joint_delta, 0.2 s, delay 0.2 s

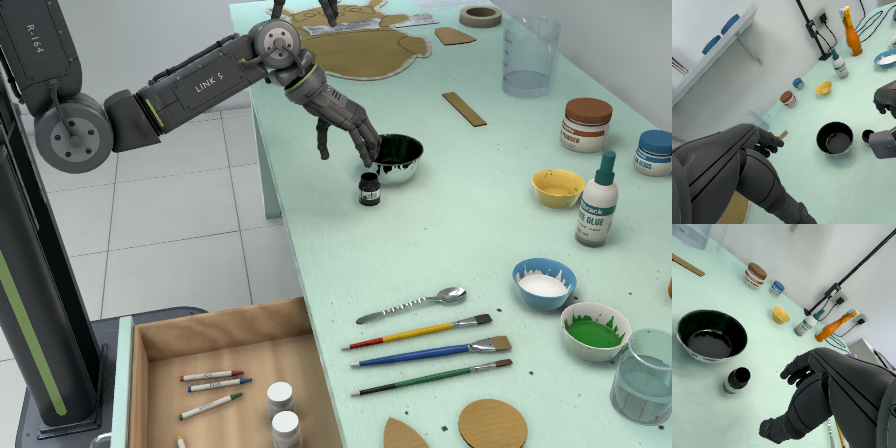R joints 0 11 -12 110 -11 -77 36, 471 -217 231, -1 0 -100, 93 -37 0, 54, tips 13 7 105, 18 73 106, 3 75 105, -10 77 102, -23 77 91. L joints 105 8 -123 115 53 -70 121, 446 -27 376, 0 0 -100, -100 0 0, 81, tips 13 10 103, 18 -89 104, 3 -90 105, -11 -90 102, -24 -88 86. Torso joints 829. Camera 286 -1110 749, 15 80 -58, 98 -21 -4

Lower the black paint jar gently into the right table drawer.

R576449460352440552559505t500496500i500502500m500500500r500500500 L501501501502501500500500
